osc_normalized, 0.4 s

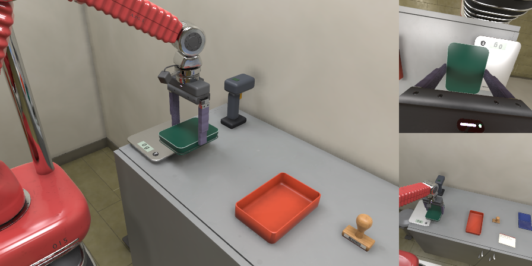R 176 512 86, 1 -1 -100, -100 0 -1, 112. Camera 812 2 591, -64 56 -53, 66 76 0

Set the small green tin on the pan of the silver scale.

[-0.482, 0.064, -0.044, 0.000, 0.000, 0.000, -0.59]
